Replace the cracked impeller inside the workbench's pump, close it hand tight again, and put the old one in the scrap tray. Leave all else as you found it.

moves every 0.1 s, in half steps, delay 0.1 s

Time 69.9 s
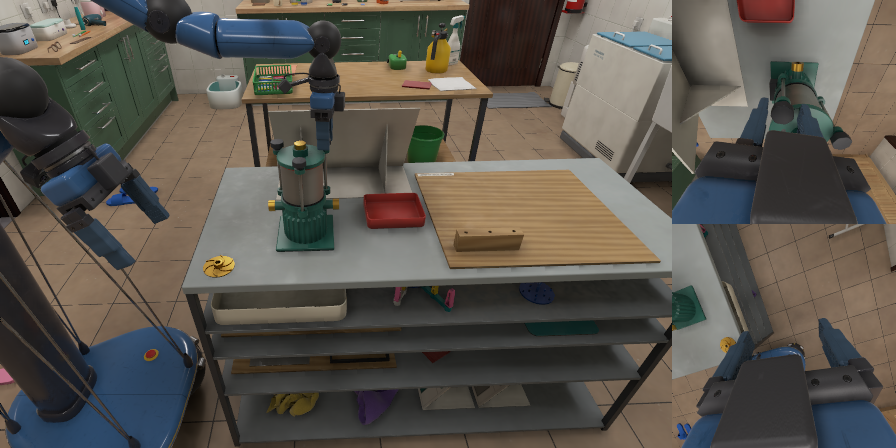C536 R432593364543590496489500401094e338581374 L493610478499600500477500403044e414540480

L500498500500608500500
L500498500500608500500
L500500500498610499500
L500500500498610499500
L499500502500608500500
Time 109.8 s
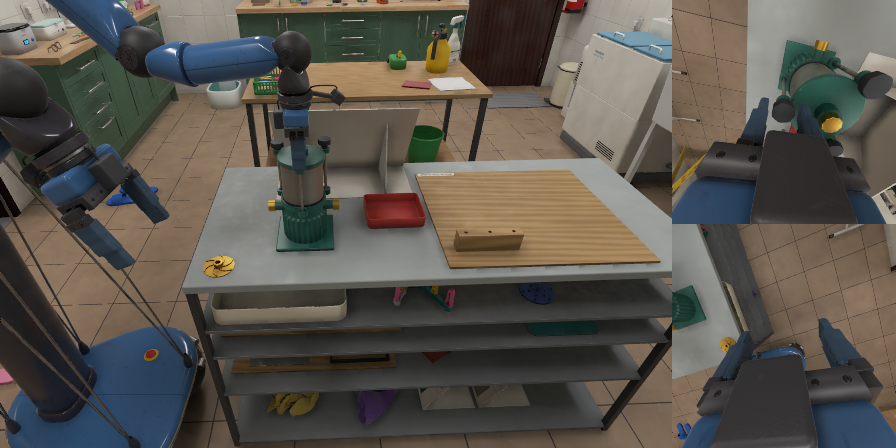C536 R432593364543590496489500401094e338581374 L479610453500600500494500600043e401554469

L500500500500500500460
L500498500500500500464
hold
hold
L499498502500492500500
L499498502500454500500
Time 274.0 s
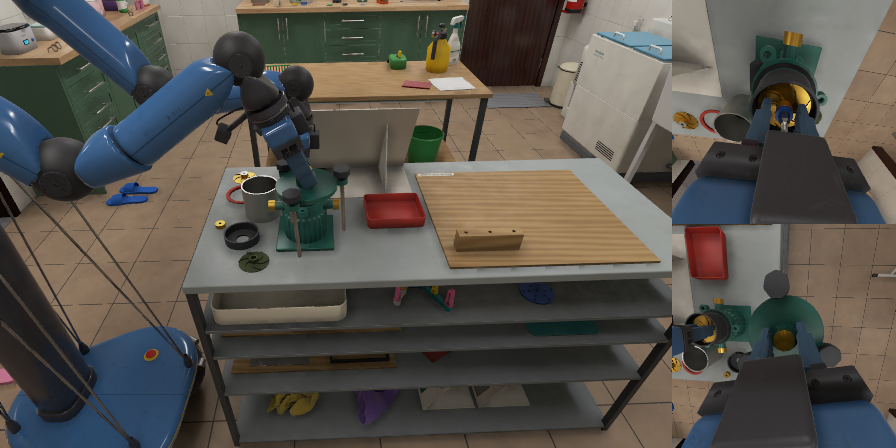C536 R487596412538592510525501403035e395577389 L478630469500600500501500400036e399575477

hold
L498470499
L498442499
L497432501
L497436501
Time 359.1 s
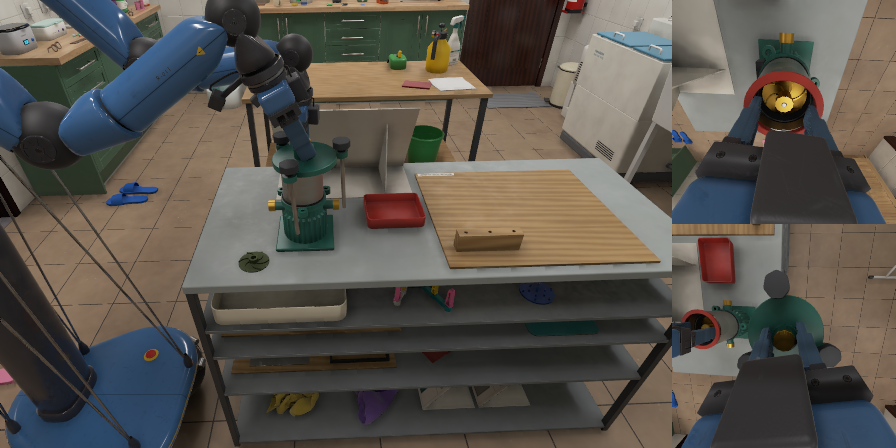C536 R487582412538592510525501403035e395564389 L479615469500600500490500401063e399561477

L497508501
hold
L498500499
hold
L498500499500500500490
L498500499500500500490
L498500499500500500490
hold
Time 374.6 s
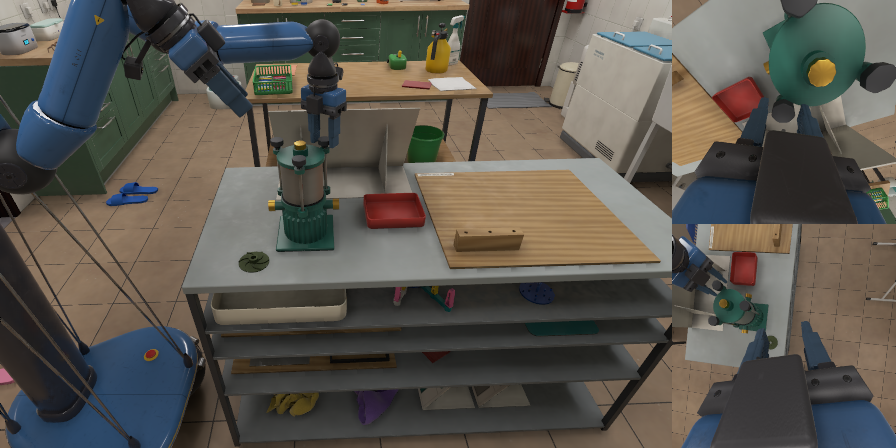C536 R462562414554582517530500405048e380574388 L492610478500600500410500544044e413546480

L498500499500390500500
L498498499500392500500
L498500499499392502500
L500500500499390502500
L502498501500390500500
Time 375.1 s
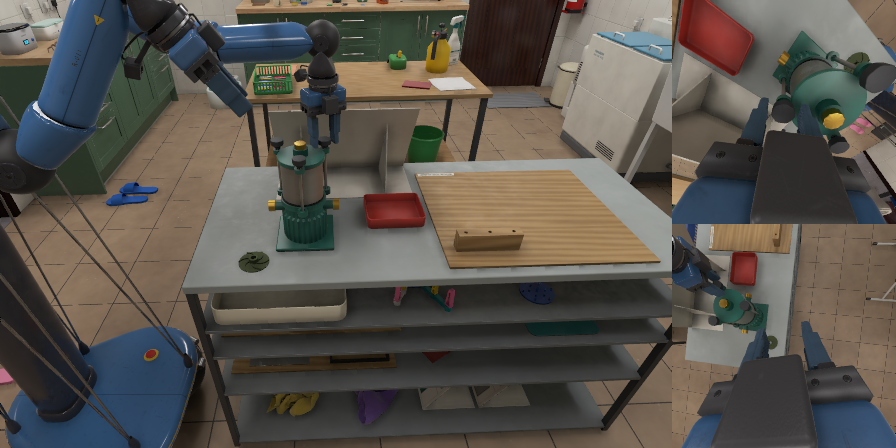C536 R462562414554582517530500405048e380574388 L492610478500600499417499445044e413546480

L500498500502392501500
L498500499502392501500
L498500499500390500500
L500500500500390500500
L500498500500392500500
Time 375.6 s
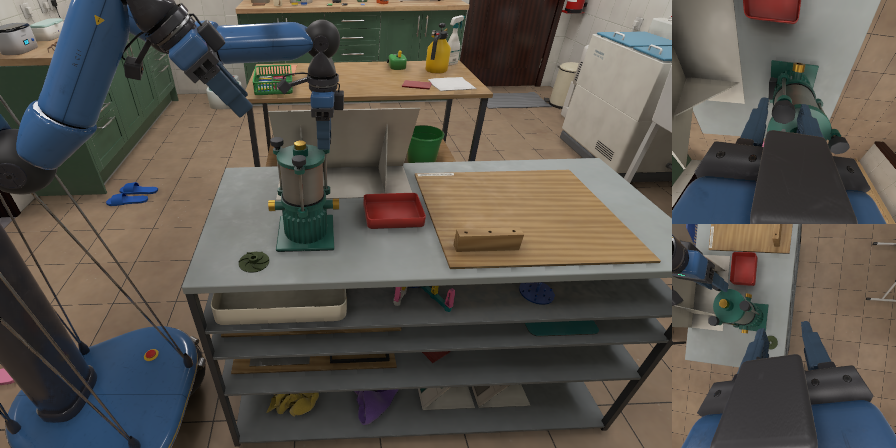C536 R462562414554582517530500405048e380574388 L492610478500600500507500400044e413546480

L500498500500392500500
L500500500500390500500
L500500500500392500500
L498500499500392500500
L498498499500390500500
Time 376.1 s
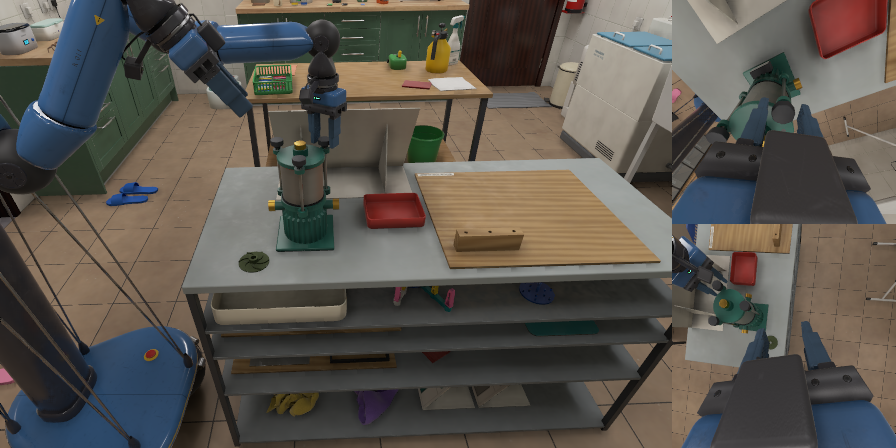C536 R462562414554582517530500405048e380574388 L493610478500600500589500455044e413545480

L500498500500390500500
L499500502500392500500
L499500502500392500500
L500500500500390500500
L500498500500392500500
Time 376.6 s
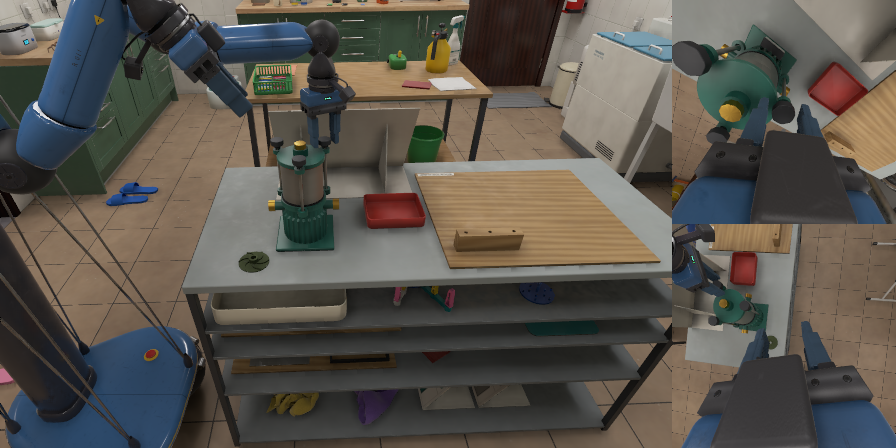C536 R462562414554582517530500405048e380574388 L492610478500600500584500555044e412546480

L500498500502404501500
L498500499502420501500
L498500499500454500500
hold
hold
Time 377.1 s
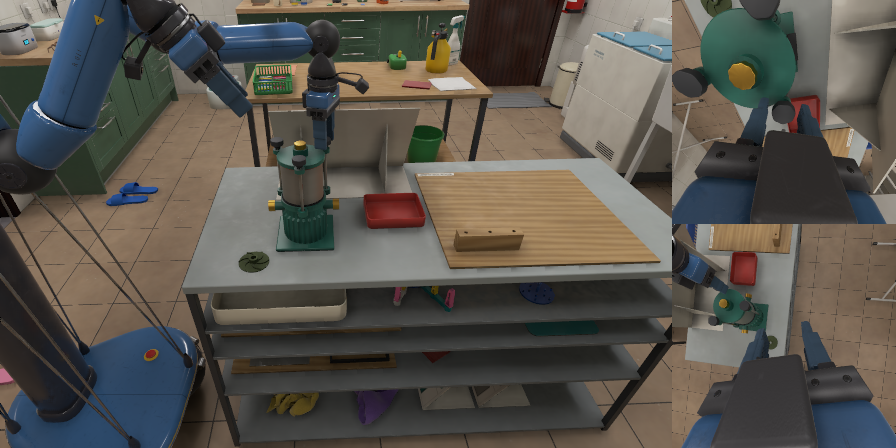C536 R462562414554582517530500405048e380574388 L492610478500600500529500596044e413545480

L500498500500500500460
L500498500500500500460
L500500500500500500460
L500500500
L500498500500500500468
hold
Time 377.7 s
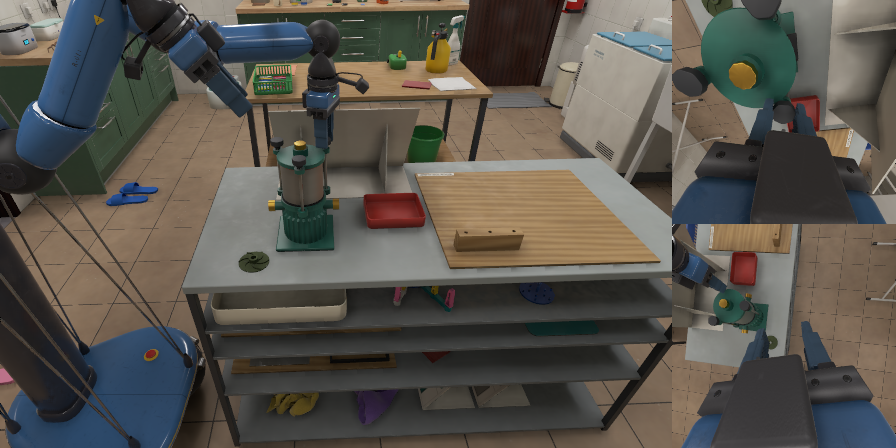C536 R462562414554582517530500405048e380574388 L492610478500600500529500596031e413545480

L500498500501508498500
L500498500501546498500
L500498500500588500500
L500498500500606500500
L500498500500608500500
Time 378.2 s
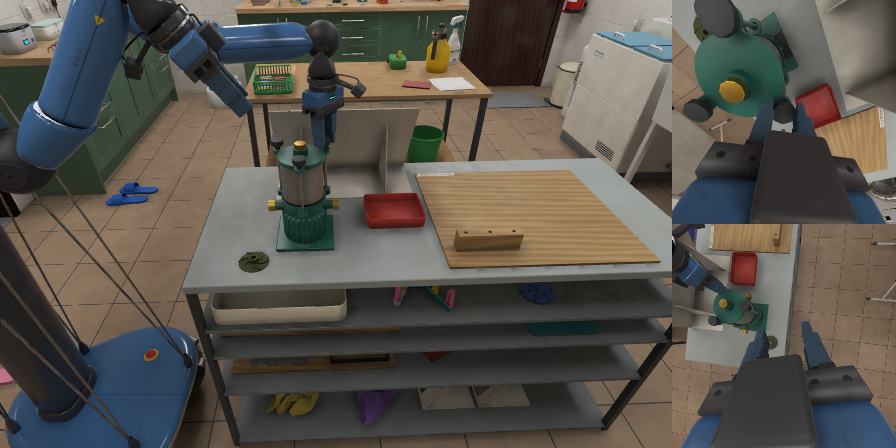C536 R462562414554582517530500405048e380574388 L492610478500600500568500573031e413546480

L500498500500610500500
L500498500498610499500
L500498500498608499500
L500498500500608500500
L500498500500610500500
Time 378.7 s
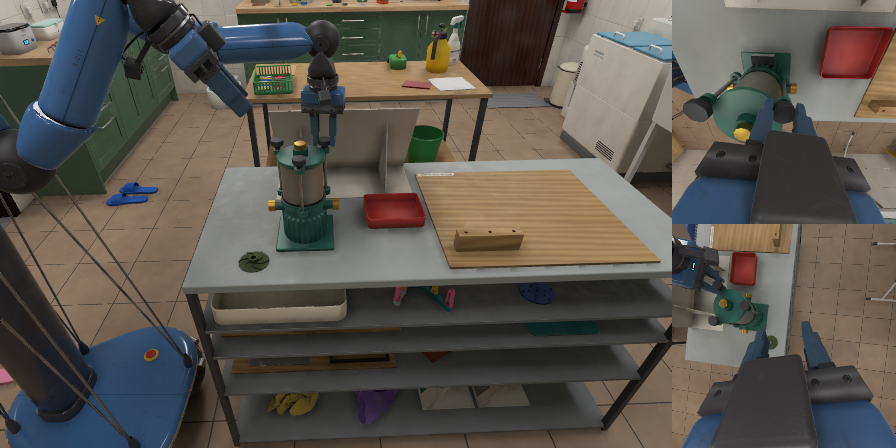C536 R462562414554582517530500405048e380574388 L492610478500600500598500478031e412546480

L500498500498610499500
L500498500498610499500
L500498500498608499500
L500498500498608499500
L500498500498610499500
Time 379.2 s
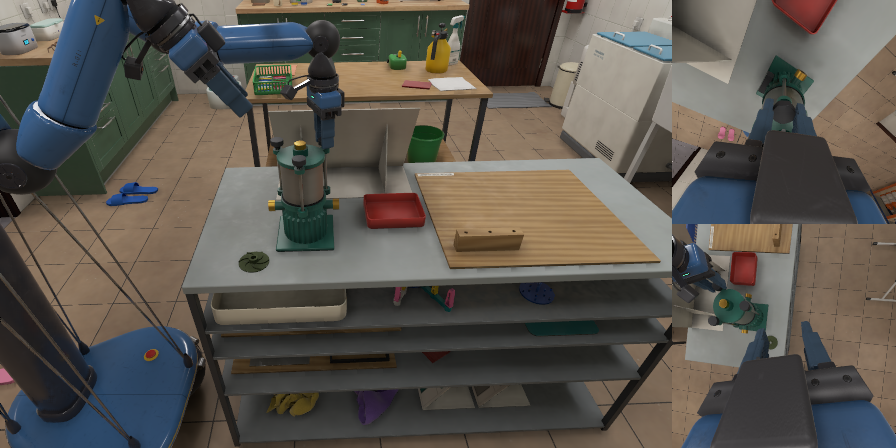C536 R462562414554582517530500405048e380574388 L492610478500600500530500405031e413546480

L500498500498610499500
L500498500498608499500
L500498500497608501500
L500498500499610502500
L499498502500610500500
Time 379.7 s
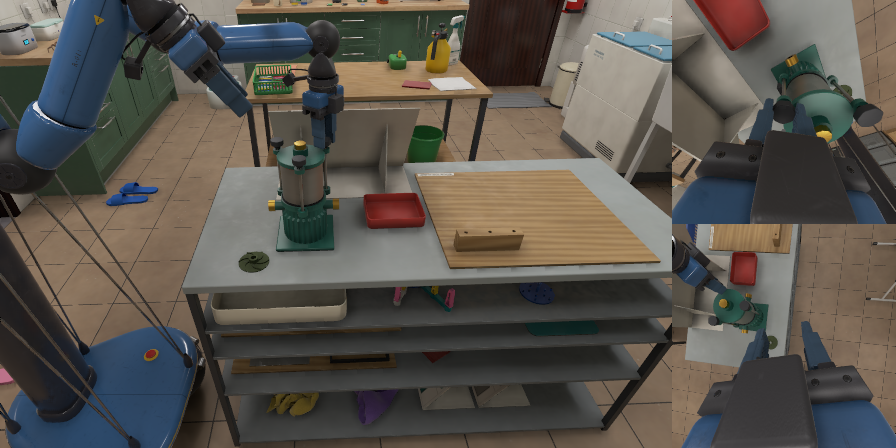C536 R462562414554582517530500405048e380574388 L492610478500600500433500426031e413545480

L499498502500608500500
L499498502499610502500
L499498502499610502500
L499498502500608500500
L499498502500608500500
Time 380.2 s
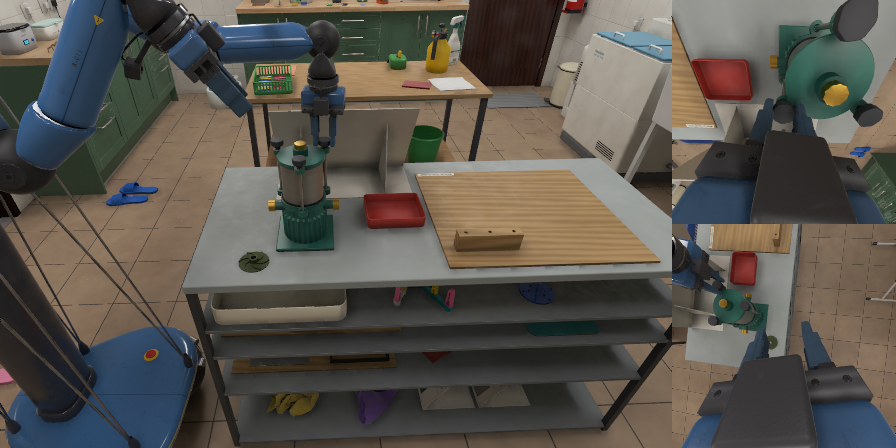C536 R462562414554582517530500405048e380574388 L492610478500600500402500522031e413545480

L499498502500610500500
L500498500500608500500
L500498500500596500500
L500498500500580500500
L499498502500548500500
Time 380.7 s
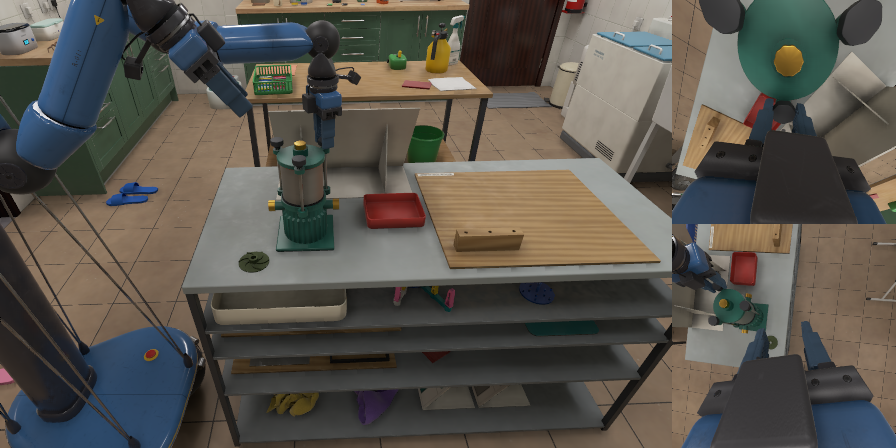C536 R462562414554582517530500405048e380574388 L492610478500600500463500593031e413545480

hold
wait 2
L500498500500500500515
L500498500500500500513
hold
hold
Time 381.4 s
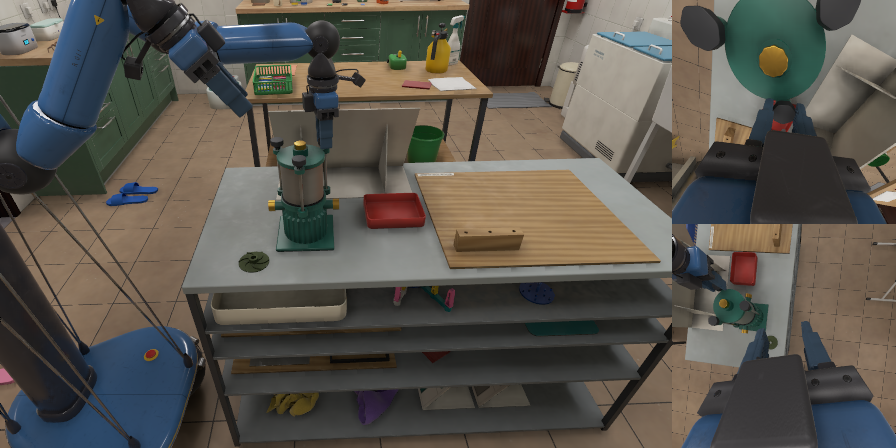C536 R462562414554582517530500405048e380574388 L492610478500600500476500597031e413546480

hold
hold
L499500502500492500500
L499500502500454500500
L498500499500412500500
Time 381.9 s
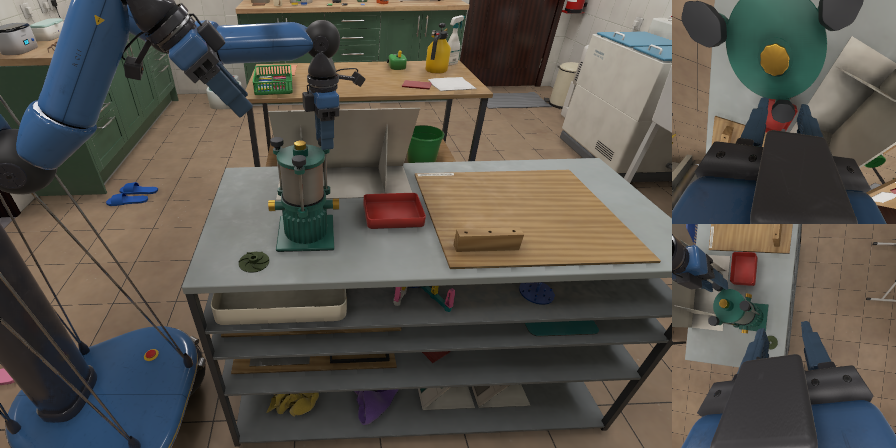C536 R462562414554582517530500405048e380574388 L493610478500600500469500595044e413545480

L498500499500394500500
L498500499500392500500
L500500500500390500500
L500500500500390500500
L500498500500392500500
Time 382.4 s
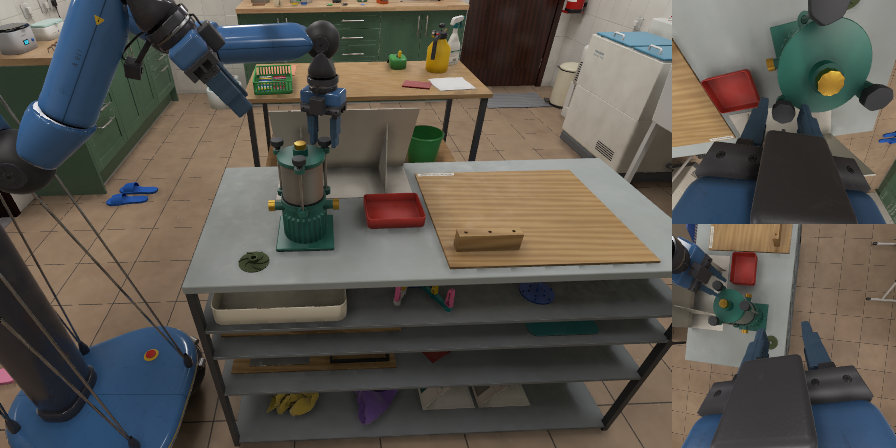C536 R462562414554582517530500405048e380574388 L492610478500600500403500524044e413546480

L500498500499392502500
L498498499499390502500
L500500500500390500500
L500500500500392500500
L498498499500392500500
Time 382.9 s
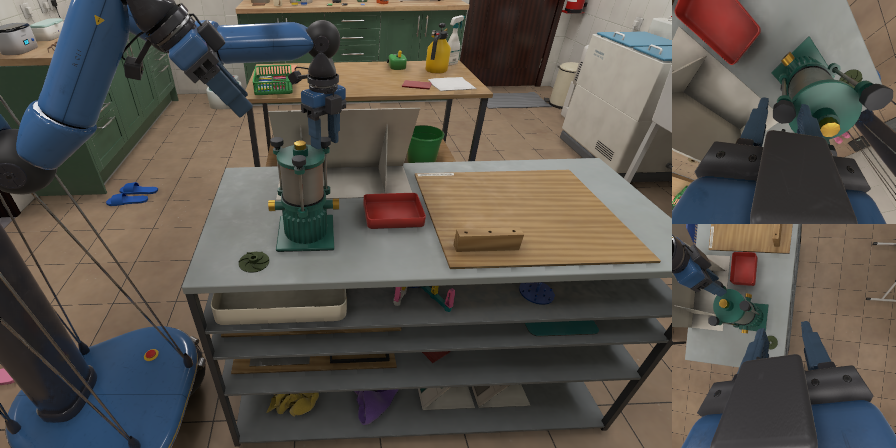C536 R462562414554582517530500405048e380574388 L493610478500600499430500428044e413545480

L498498499502390501500
L500500500502392501500
L500500500500392500500
L500500500500390500500
L500500500500390500500
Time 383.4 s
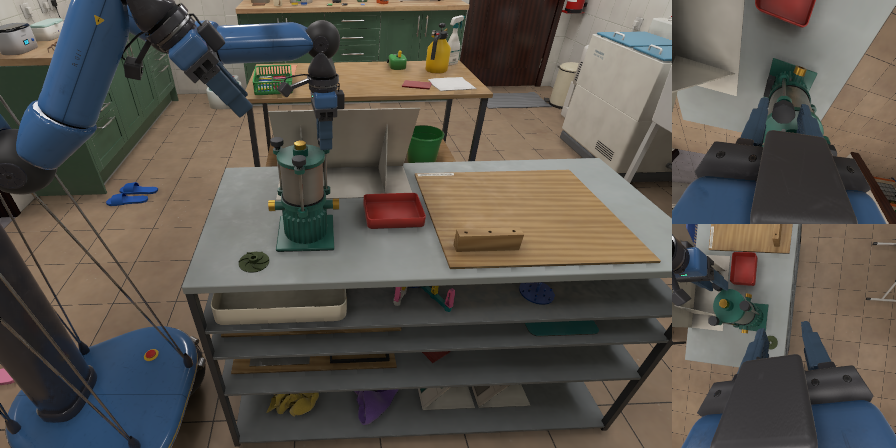C536 R462562414554582517530500405048e380574388 L492610478500600500527500404044e413545480

L500498500500392500500
L498498499500392500500
L500498500500390500500
L500500500500390500500
L499500502500392500500
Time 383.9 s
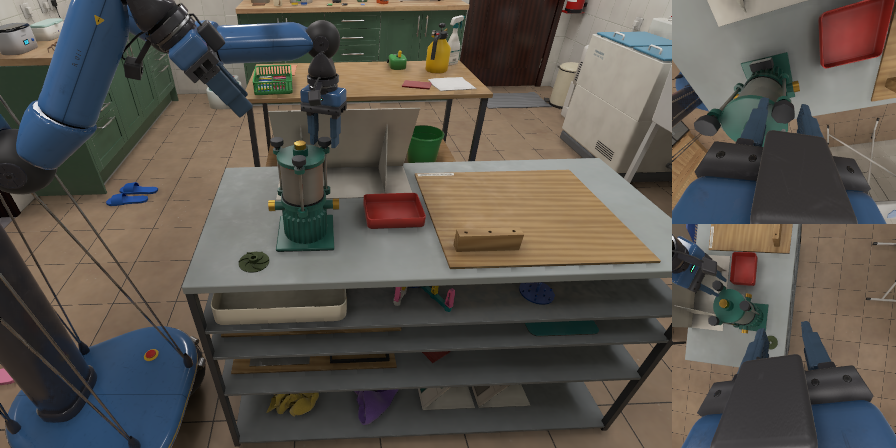C536 R462562414554582517530500405048e380574388 L493610478500600500597500475044e413545480

L499500502500392500500
L500498500500390500500
L498498499500390500500
L498500499500394500500
L500500500502404501500
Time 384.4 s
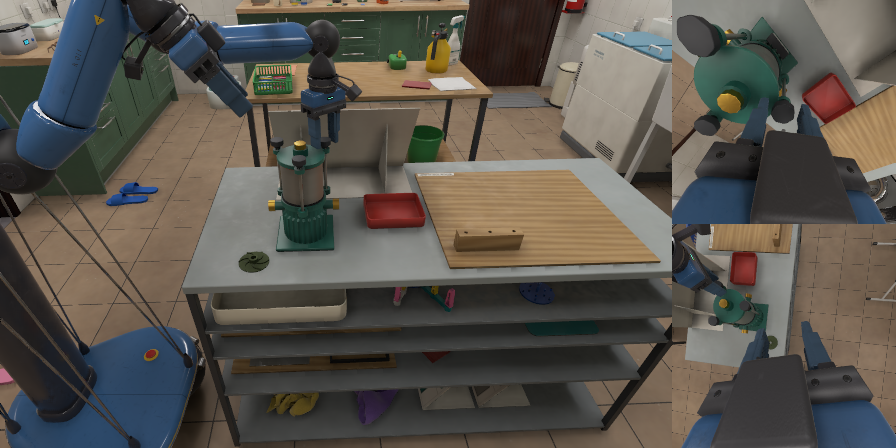C536 R462562414554582517530500405048e380574388 L492610478500600500570500571044e413546480

L500498500502420501500
L500498500500454500500
L500500500500484500500
hold
L498498499501500498460
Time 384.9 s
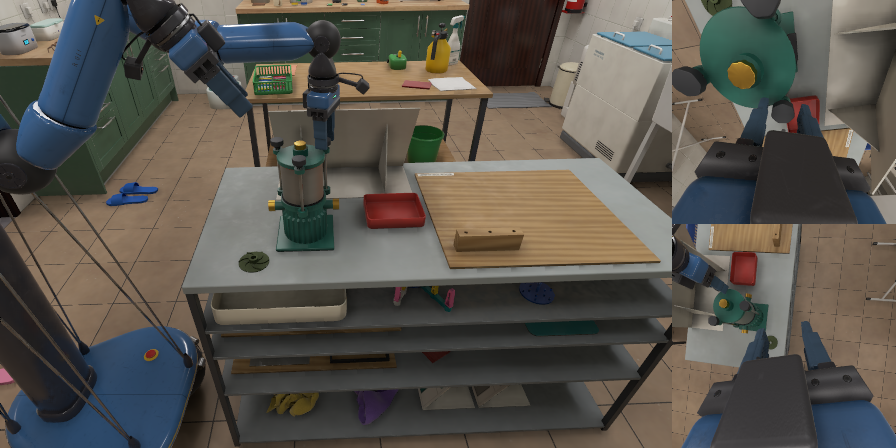C536 R462562414554582517530500405048e380574388 L493610478500600500529500596044e413545480

L498498499501502498460
L500500500500502500460
L500500500
L499500502500500500465
hold
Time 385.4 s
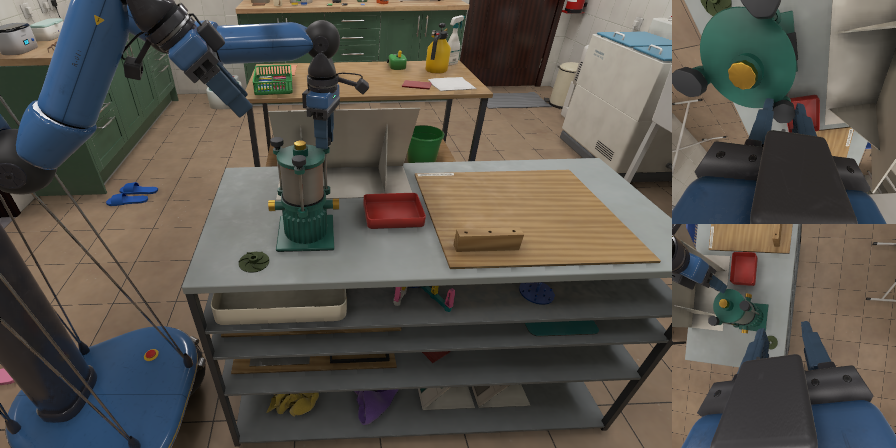C536 R462562414554582517530500405048e380574388 L493610478500600501530499596031e413545480

L499500502500508500500
L499500502500546500500
L499500502500586500500
L500500500500606500500
L500500500500608500500
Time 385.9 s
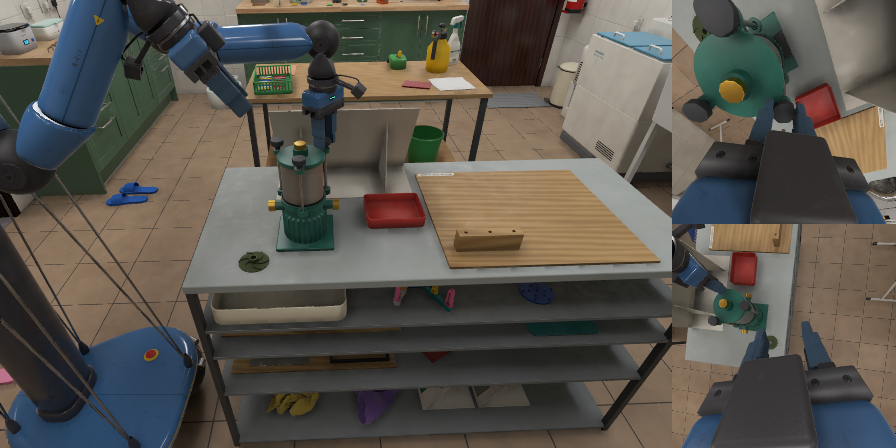C536 R462562414554582517530500405048e380574388 L493610478500600500568499573031e413546480

L499500502500608500500
L499500502500610500500
L499500502500610500500
L499500502500608500500
L499500502500608500500
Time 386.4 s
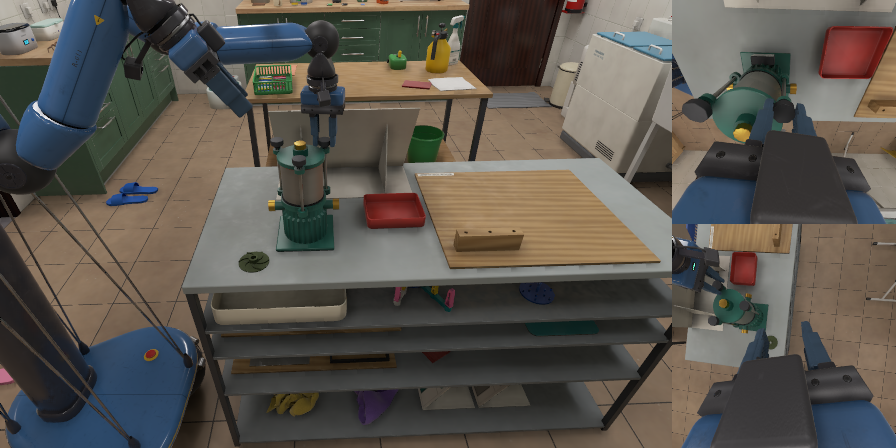C536 R462562414554582517530500405048e380574388 L492610478501600500598500478031e412546480

L499500502500610500500
L500500500500610500500
L500500500500608500500
L500500500500610500500
L500500500499610502500
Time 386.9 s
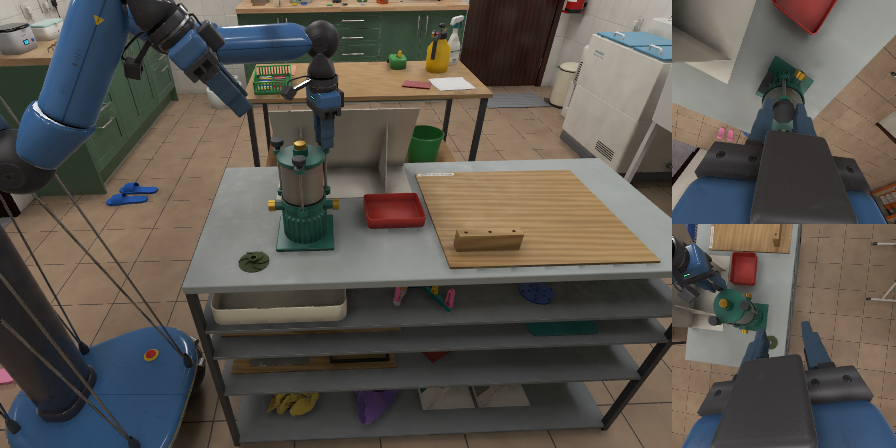C536 R462562414554582517530500405048e380574388 L492610478500600500530500405031e412546480

L500500500499608502500
L500500500500608500500
L500500500500610500500
L500500500498610499500
L500500500498610499500
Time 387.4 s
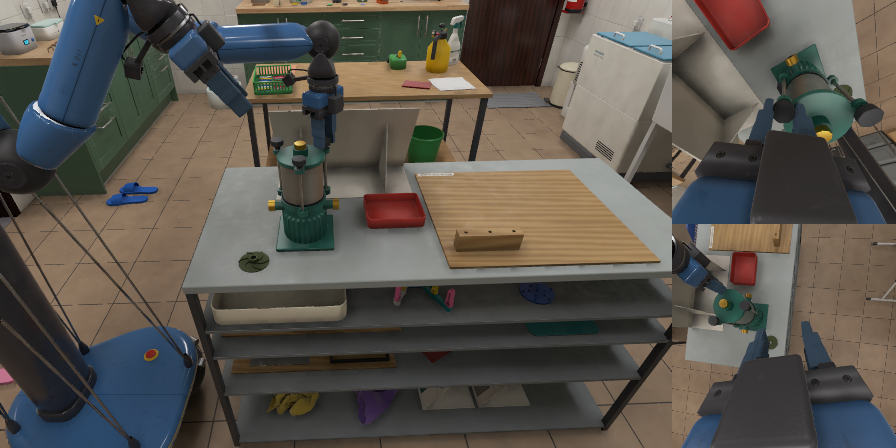C536 R462562414554582517530500405048e380574388 L492610478500600500432500426031e413545480

L500500500500610500500
L500500500500610500500
L500500500500608500500
L500500500500608500500
L500500500500610500500
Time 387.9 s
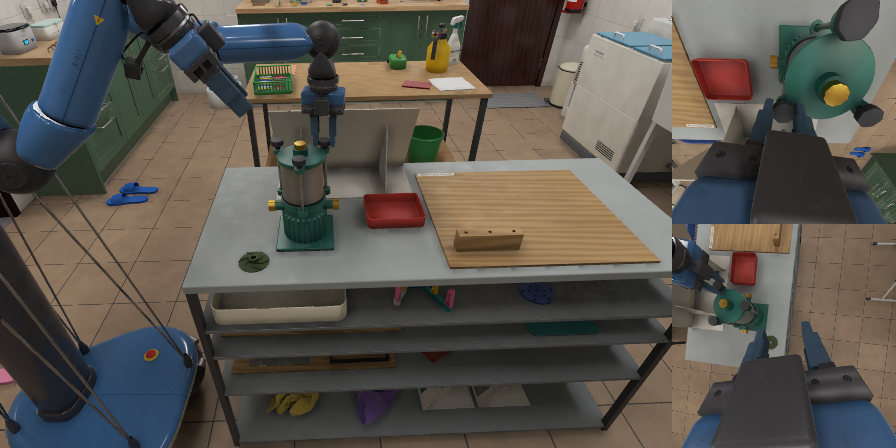C536 R462562414554582517530500405048e380574388 L492610478500600500402500521031e413545480

L500500500500610500500
L500500500500606500500
L500500500500596500500
L500500500500580500500
L500500500500548500500
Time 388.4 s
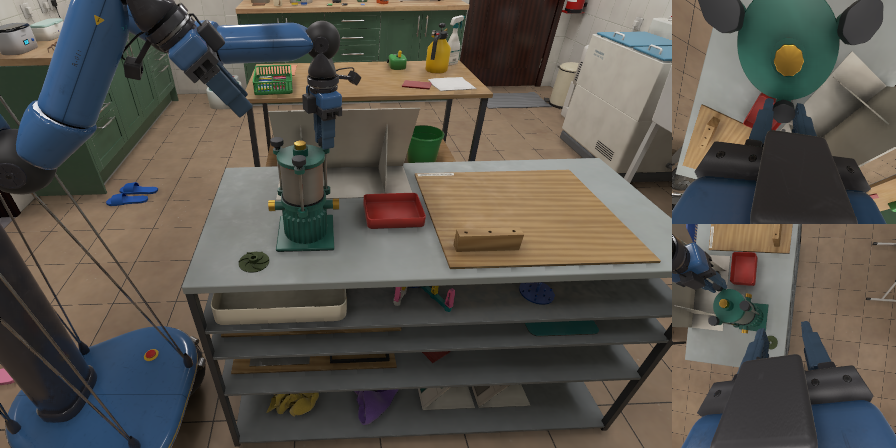C536 R462562414554582517530500405048e380574388 L493610478500600500456500590031e413545480

hold
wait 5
L500502500
hold
hold
L500502500500500500514
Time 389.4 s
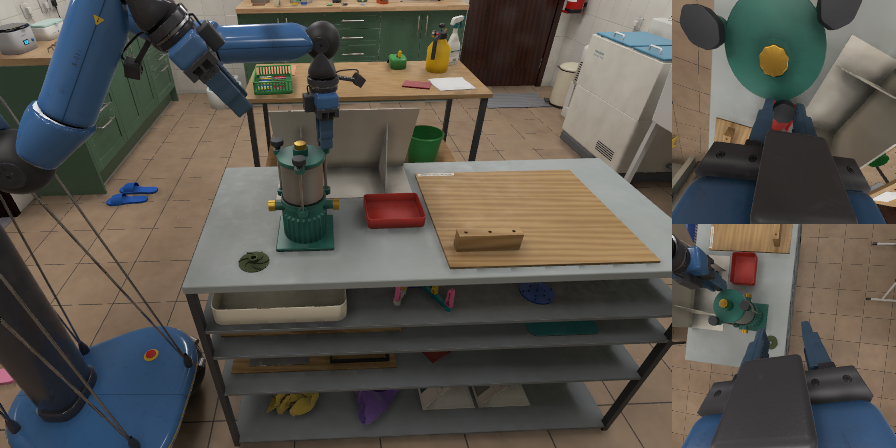C536 R462562414554582517530500405048e380574388 L493610478500600500476500597031e413545480

L500502500500500500513
hold
hold
hold
hold
L500498500500474500500
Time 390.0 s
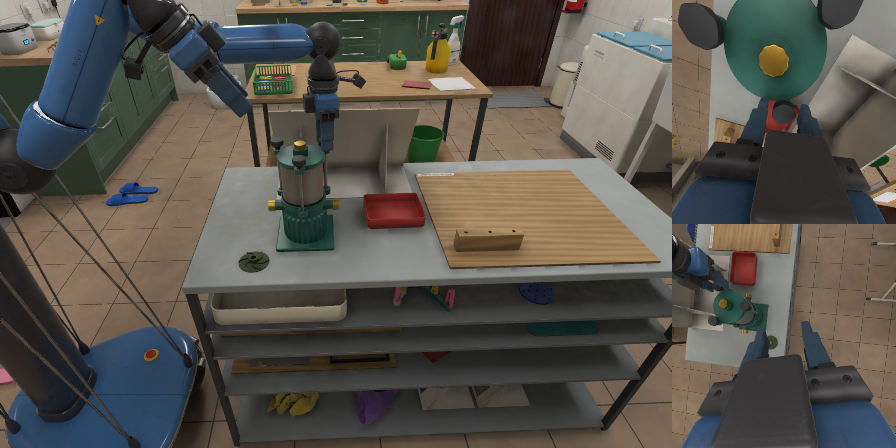C536 R462562414554582517530500405048e380574388 L493611478500600500476500597044e413545480

L500498500500430500500
L500498500500402500500
L499500502500394500500
L499500502500390500500
L498500499500390500500
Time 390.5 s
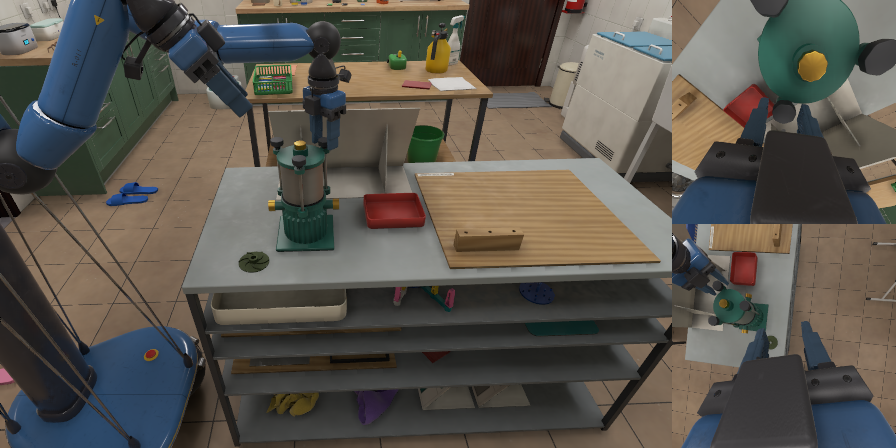C536 R462562414554582517530500405048e380574388 L493610478500600500422500562044e413545480

L498498499500392500500
L500498500500392500500
L500500500500390500500
L500500500500390500500
L500500500499392502500
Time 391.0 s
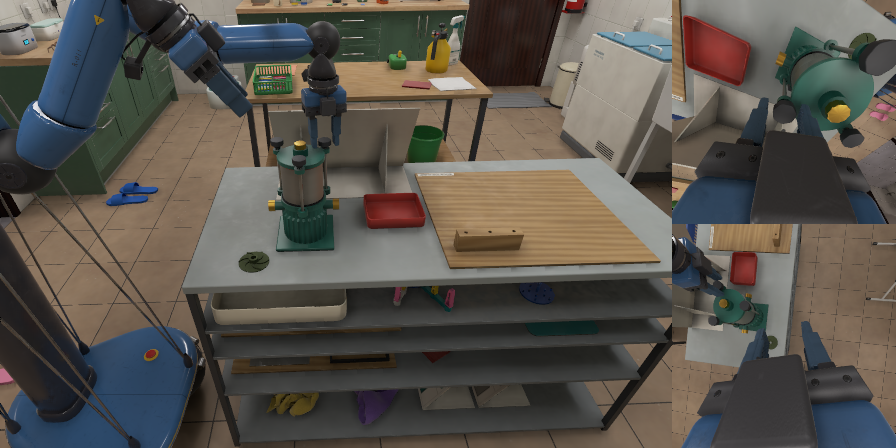C536 R462562414554582517530500405048e380574388 L493611478500600500407500463044e413545480

L500498500499392502500
L500498500500390500500
L498500499502390501500
L498500499500392500500
L500498500500392500500
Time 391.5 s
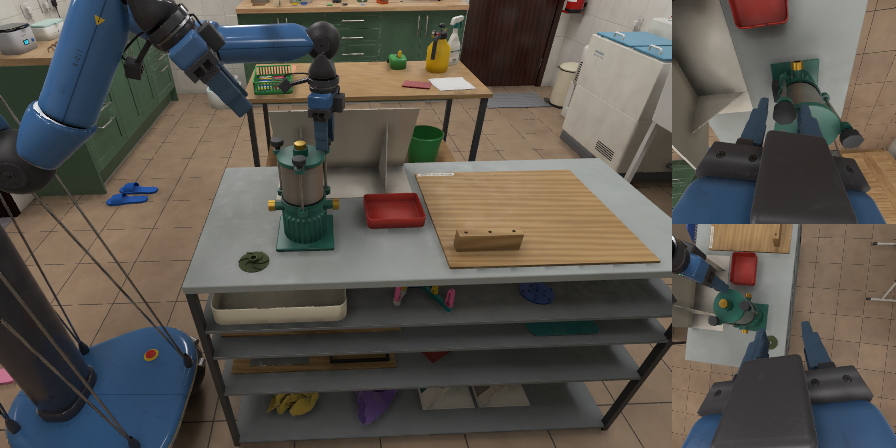C536 R462562414554582517530500405048e380574388 L493611478500600500486500401044e413545480

L500500500500392500500
L500498500500390500500
L498500499500390500500
L500500500500392500500
L500500500500392500500
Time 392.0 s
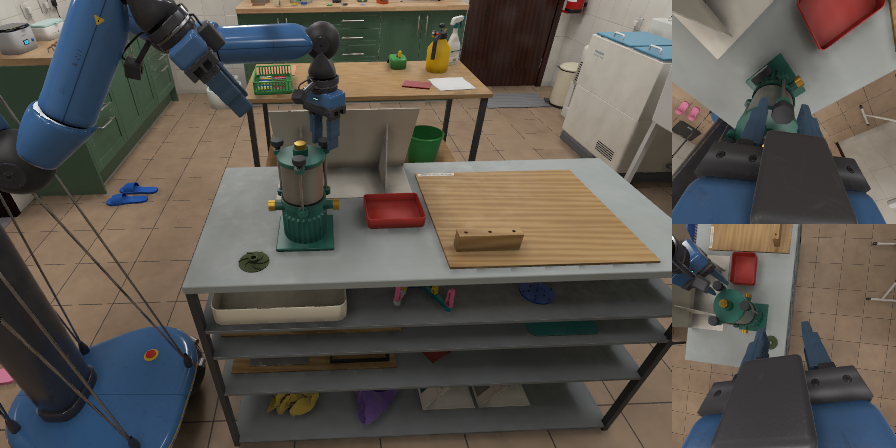C536 R462562414554582517530500405048e380574388 L493611478500600500578500438044e413546480

L500498500500390500500
L500498500500390500500
L500498500500392500500
L498500499500392500500
L497500501500392500500
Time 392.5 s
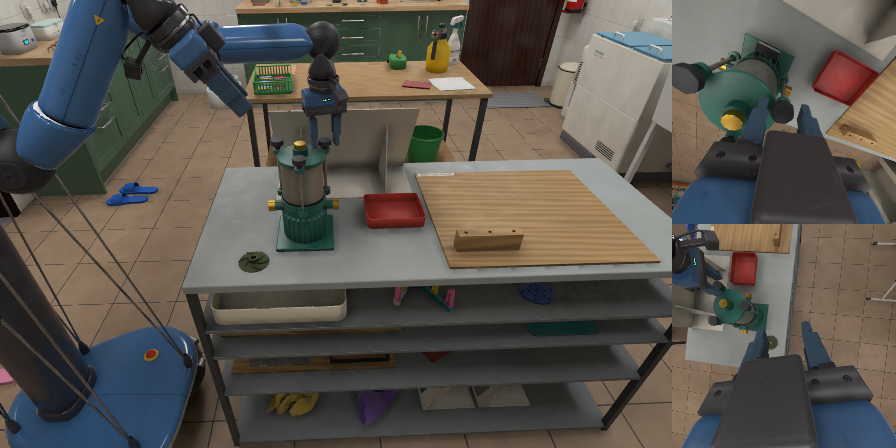C536 R462562414554582517530500405048e380574388 L493610478500600500593500536044e413545480

L499500502500398500500
L500500500500410500500
L500498500500436500500
L500498500500470500500
hold
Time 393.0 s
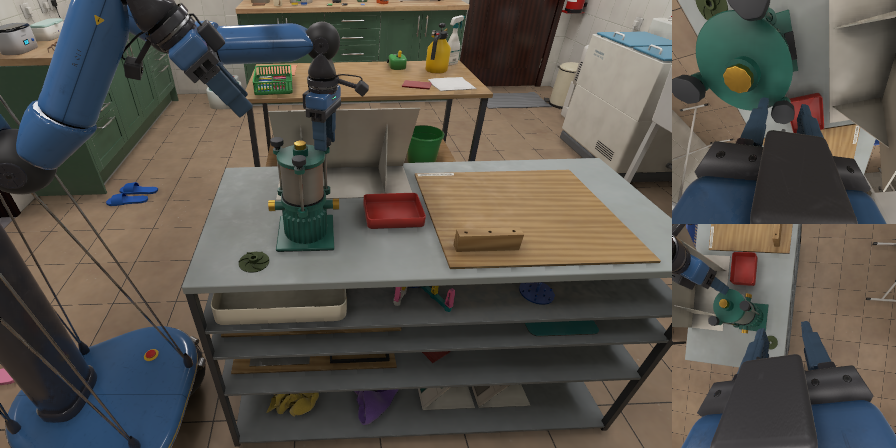C536 R462562414554582517530500405048e380574388 L493611478500600500532500595044e413545480

hold
L500500500500502500460
L498500499500500500460
L498498499500500500460
hold
L500500500500500500462
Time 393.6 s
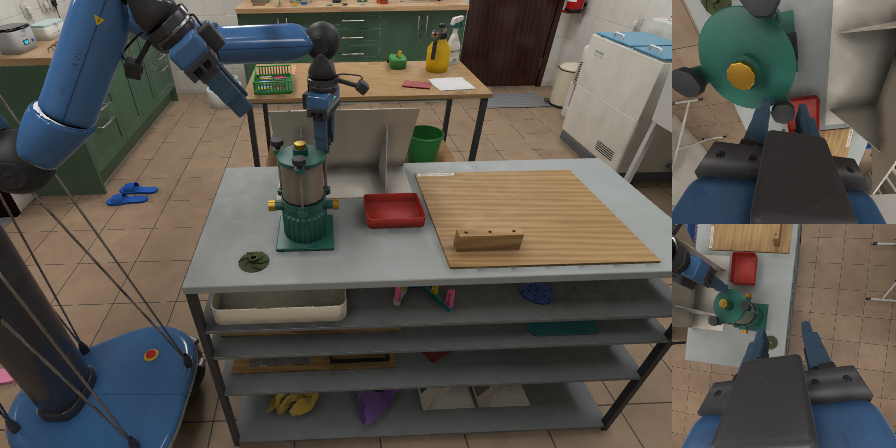C536 R462562414554582517530500405048e380574388 L493610478500600500529500596032e413545480

hold
L500500500500526500500
L500500500500570500500
L502500501500598500500
L501500503500608500500
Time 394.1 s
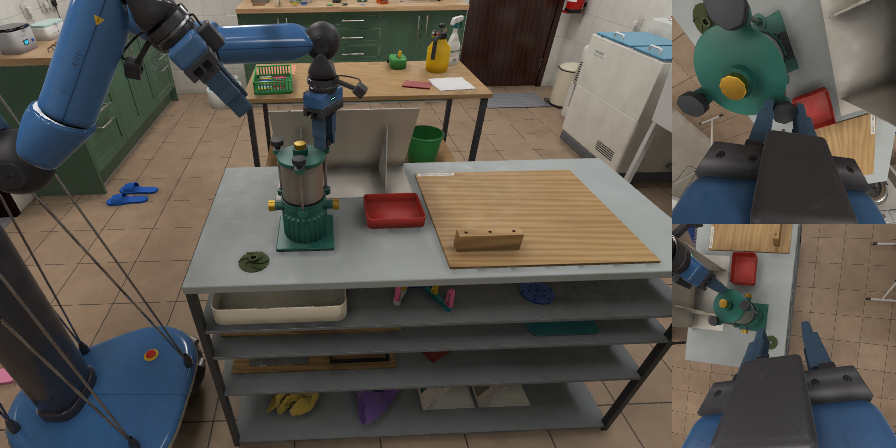C536 R462562414554582517530500405048e380574388 L493610478500600500560500580031e413545480

L501500503500610500500
L502500501500608500500
L502500501500608500500
L502500501500610500500
L502500501498610499500
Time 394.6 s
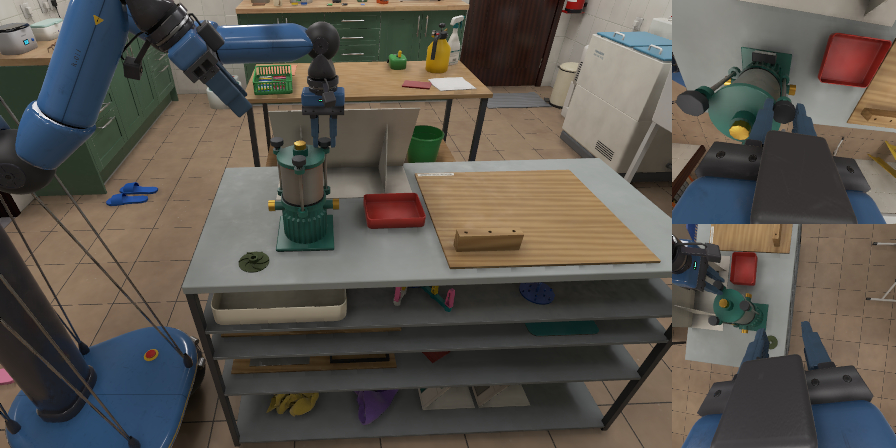C536 R462562414554582517530500405048e380574388 L492611478500600500599500488031e413545480

L502500501498608499500
L502500501498608499500
L502500501498610499500
L502500501498610499500
L502500501498608499500
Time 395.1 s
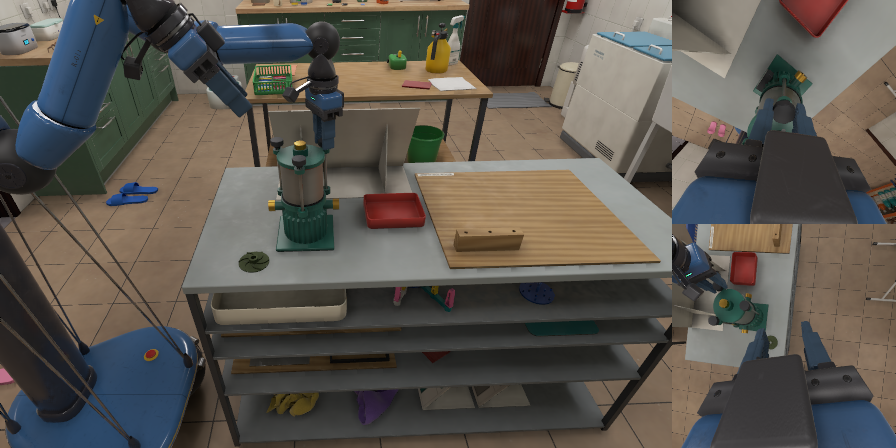C536 R462562414554582517530500405048e380574388 L492611478500600500539500408031e413545480

L502500501498608499500
L502500501498610499500
L502500501498610499500
L502500501497608501500
L502500501497608501500
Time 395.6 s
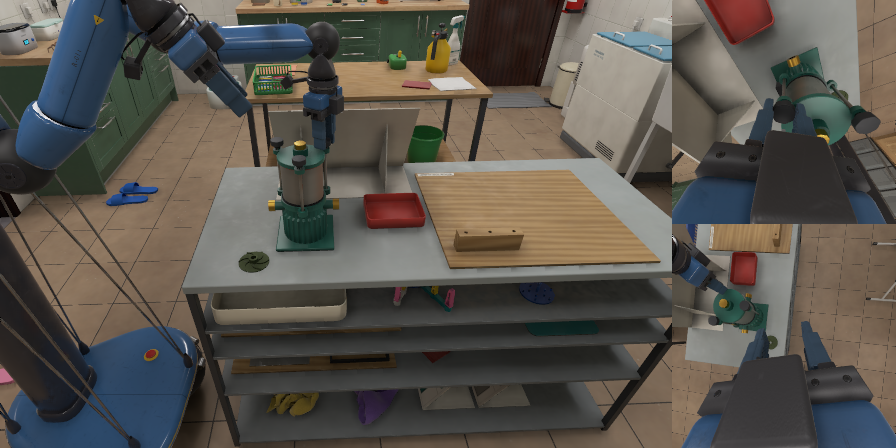C536 R462562414554582517530500405048e380574388 L492611478500600500440500420031e413545480

L502500501497610501500
L502500501500610500500
L502500501500608500500
L500500500500608500500
L500500500500610500500
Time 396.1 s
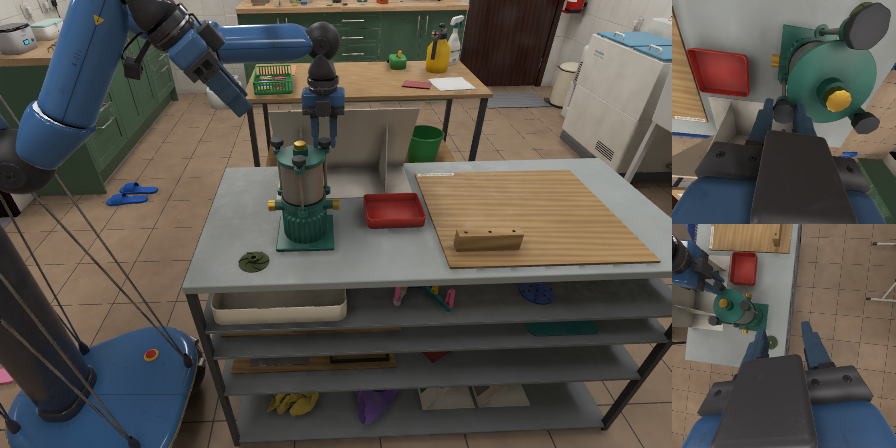C536 R462562414554582517530500405048e380574388 L492611478500600500401500511031e413545480

L500500500500610500500
L500500500500610500500
L500500500500602500500
L500500500500590500500
L500500500500564500500
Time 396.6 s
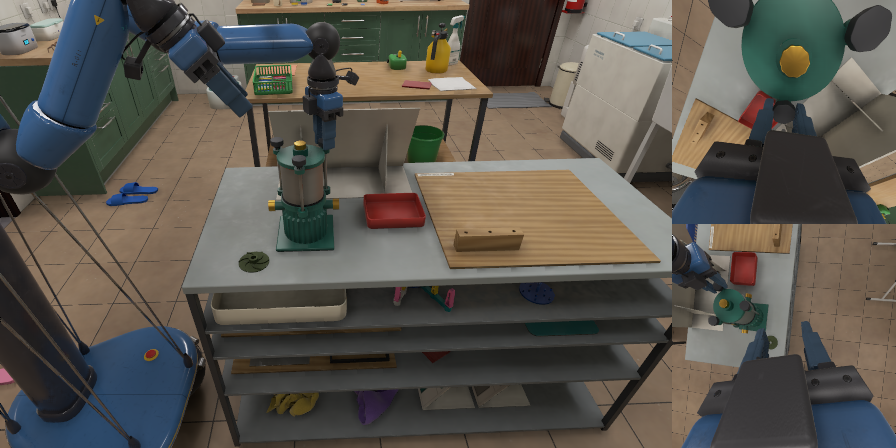C536 R462562414554582517530500405048e380574388 L493611478500600501456500590031e413545480

L500500500500530500500
hold
hold
L500500500500500500514
L500500500500500500513
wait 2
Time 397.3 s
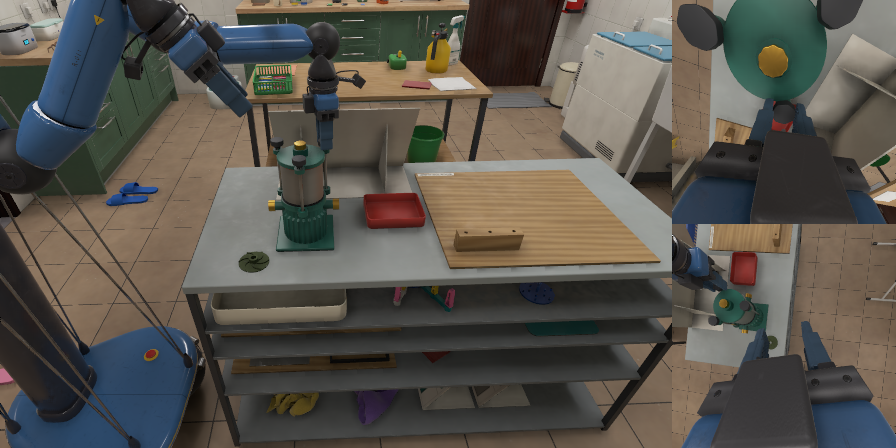C536 R462562414554582517530500405048e380574388 L493611478500600501476500597031e413545480

hold
hold
L500498500500492500500
L499498502500452500500
L499498502500412500500
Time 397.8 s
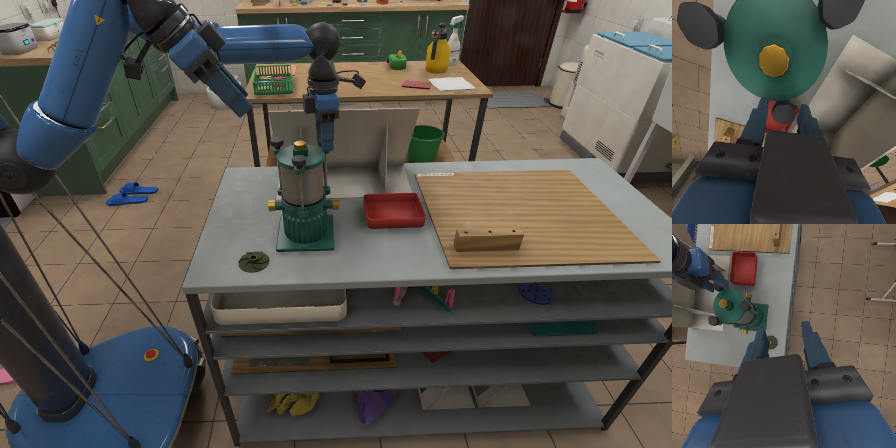C536 R462562414554582517530500405048e380574388 L493611478500600501474499597044e413545480

L500500500500396500500
L500500500500392500500
L498500499500390500500
L498500499500390500500
L498498499500390500500
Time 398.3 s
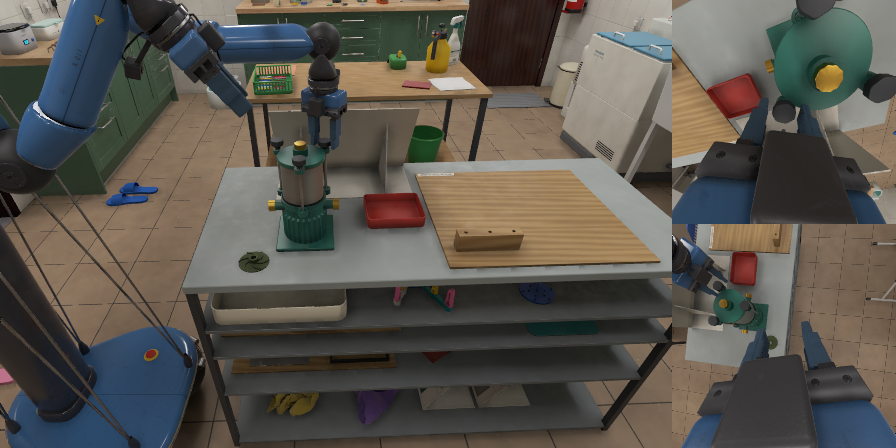C536 R462562414554582517530500405048e380574388 L493611478500600500406500535044e413545480

L500498500500392500500
L500500500500392500500
L500500500500390500500
L500498500499390502500
L500498500499392502500
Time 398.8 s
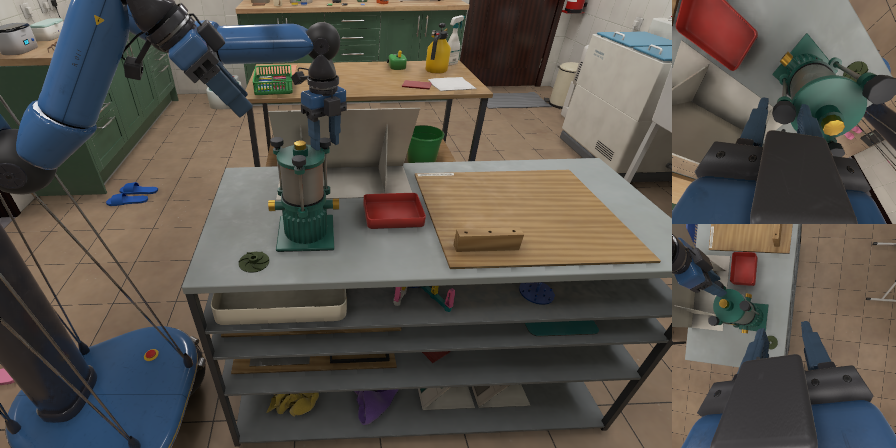C536 R462562414554582517530500405048e380574388 L493611478500600500423500436044e413545480

L500498500500392500500
L498500499500390500500
L498500499500392500500
L500500500500392500500
L500500500500390500500
